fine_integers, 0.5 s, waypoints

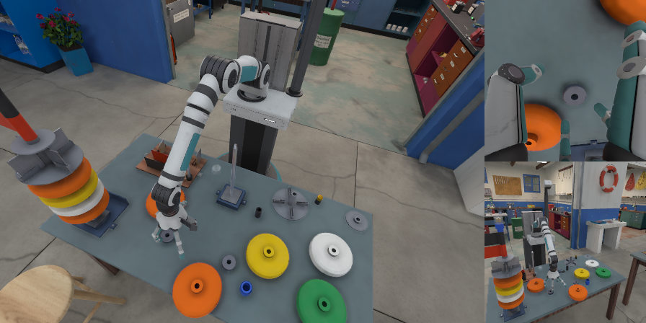R 714 -53 64, 1 -3 -100, 46 -89 3, 109, tips 0 -63 147, 112 -36 129, 37 50 147, -37 50 147, -112 -37 130. Base. Camera 1009 274 913, -65 -19 -74, -37 93 8
71353,-5286,6354,30196,7414,50,10909,0,-6272,14677,11238,-3638,12935,3698,5045,14654,-3680,5034,14659,-11237,-3656,12955,0,0,0

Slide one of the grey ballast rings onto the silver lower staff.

71454,-5478,1618,30154,7544,61,10951,0,-6318,14675,11268,-3639,12910,3728,5070,14654,-3712,5059,14659,-11288,-3681,12960,-10,6,0
